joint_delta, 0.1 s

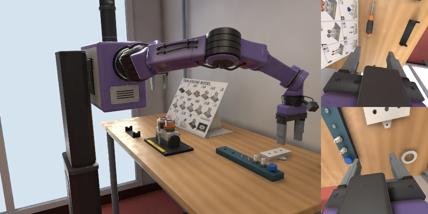R joints 112 63 47 79 -50 -83 -56, 535 -468 112, -1 1 -100, 100 -1 -1, 72. L joints 120 73 69 130 -42 -111 1, 384 257 241, 0 0 -100, -100 2 0, 66. Torso joints 794. Base. Camera -248 -1070 416, 42 89 -19, 90 -44 -4

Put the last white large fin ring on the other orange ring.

R402434520309556532361500 L500500500499500500500500 B500500500
